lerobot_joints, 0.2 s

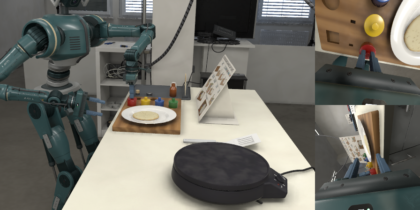R joints -37 44 -5 130 46 -6 74, 362 -197 921, 83 51 -24, -20 -12 -97, 50. L joints 92 23 -108 107 -94 73 -76, 393 48 924, 1 0 -100, 33 -94 0, 14. Torso joints 443. Base. Camera 1208 -1494 1432, -38 87 -30, 91 41 3
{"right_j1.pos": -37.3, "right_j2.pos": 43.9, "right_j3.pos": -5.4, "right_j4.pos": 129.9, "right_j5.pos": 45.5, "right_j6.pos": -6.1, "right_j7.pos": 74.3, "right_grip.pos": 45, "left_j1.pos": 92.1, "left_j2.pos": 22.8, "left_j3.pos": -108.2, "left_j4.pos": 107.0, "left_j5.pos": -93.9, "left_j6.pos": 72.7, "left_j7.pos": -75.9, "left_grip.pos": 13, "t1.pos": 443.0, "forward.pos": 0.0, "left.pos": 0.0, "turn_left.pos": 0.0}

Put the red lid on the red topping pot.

{"right_j1.pos": -37.2, "right_j2.pos": 44.0, "right_j3.pos": -5.4, "right_j4.pos": 129.9, "right_j5.pos": 45.5, "right_j6.pos": -6.1, "right_j7.pos": 74.4, "right_grip.pos": 45, "left_j1.pos": 91.5, "left_j2.pos": 22.7, "left_j3.pos": -108.6, "left_j4.pos": 106.7, "left_j5.pos": -94.4, "left_j6.pos": 72.2, "left_j7.pos": -75.9, "left_grip.pos": 0, "t1.pos": 443.0, "forward.pos": 0.0, "left.pos": -0.1, "turn_left.pos": 0.0}
